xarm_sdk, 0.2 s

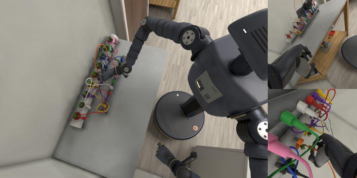R 588 -455 147, 63 -75 -17, 77 64 0, 0, tips 17 36 105, 19 57 107, 6 45 62, -10 42 56, -22 42 51. L 379 200 138, 0 0 -100, -34 94 0, 11, tips 17 -28 107, 18 -65 108, 6 -43 74, -10 -40 66, -21 -39 60. Base. Camera 474 94 1106, -8 -32 -94, -92 38 -5
right.set_servo_cartesian([588.3, -454.8, 146.6, -179.0, 80.2, 131.0])
right.set_gripper_position(1)
right.move_thumb(17.4, 35.8, 105.0)
right.move_index(19.3, 57.1, 106.9)
right.move_middle(6.2, 44.7, 62.3)
right.move_ring(-10.5, 42.4, 56.2)
right.move_little(-21.6, 41.6, 51.0)
left.set_servo_cartesian([378.8, 199.8, 137.8, -179.8, 0.1, -159.9])
left.set_gripper_position(98)
left.move_thumb(17.4, -28.4, 106.7)
left.move_index(17.8, -65.5, 107.9)
left.move_middle(6.1, -43.5, 73.9)
left.move_ring(-9.9, -40.0, 66.0)
left.move_little(-21.3, -39.0, 59.9)
base.move(0.0, 0.0, 0.0)

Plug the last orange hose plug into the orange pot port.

right.set_servo_cartesian([588.9, -456.2, 144.4, -179.2, 80.1, 130.8])
right.set_gripper_position(0)
right.move_thumb(19.3, 50.9, 96.1)
right.move_index(22.5, 41.1, 97.1)
right.move_middle(6.2, 44.7, 62.2)
right.move_ring(-10.7, 42.6, 55.9)
right.move_little(-20.8, 40.8, 51.6)
left.set_servo_cartesian([378.7, 199.8, 137.8, -179.8, 0.1, -159.9])
left.set_gripper_position(99)
left.move_thumb(17.4, -28.2, 106.7)
left.move_middle(5.7, -43.7, 73.3)
left.move_ring(-9.9, -40.2, 65.6)
left.move_little(-20.6, -39.1, 59.4)
